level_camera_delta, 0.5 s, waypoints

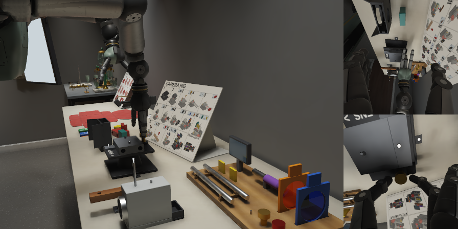R -124 306 1136, 0 100 0, -23 0 97, 35, tips 0 -27 145, 23 98 133, 0 26 147, -23 102 129. L -237 127 1346, 16 88 -45, 94 1 35, 126, tips 0 76 145, 23 -74 147, 0 -74 147, -23 -74 147. Base. Camera 406, -1 21 98, 100 5 0

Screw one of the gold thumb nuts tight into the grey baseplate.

R500502500500408500499t500499500i500501498m500499500r500500500 L500500500500500500500 B500500500
